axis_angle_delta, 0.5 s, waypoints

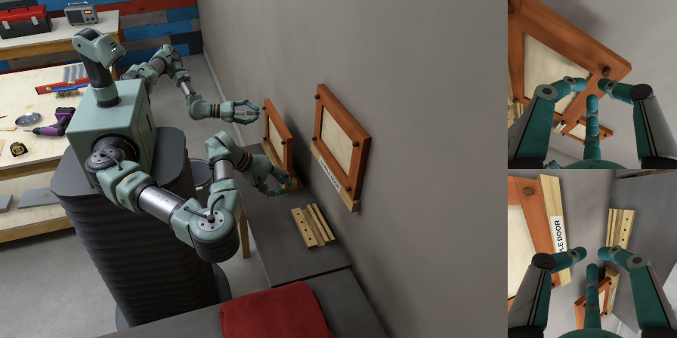R 500 -180 1089, 71 5 -70, -66 38 -64, 19, tips 0 -18 147, 15 9 147, -15 9 146. L 472 343 1017, 99 -10 -12, 14 87 48, 19, tips 0 17 146, 15 -8 146, -15 -9 147. Base. Camera 366 -965 1841, 5 76 -65, 99 -11 -5

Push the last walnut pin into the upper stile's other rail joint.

right position: 0.0 0.0 0.0; rotation: 0.98 0.18 0.00 0.1; gripper: 1.9; thumb: 0.0 0.0 0.0; index: -0.1 0.0 0.0; middle: 0.0 0.0 0.0
left position: -1.7 -0.4 -1.4; rotation: 0.79 0.51 0.35 2.9; gripper: 4.4; thumb: 0.0 1.3 0.0; index: 1.1 -0.7 0.0; middle: -1.1 -0.6 -0.1
base: 0.0 0.0 0.0
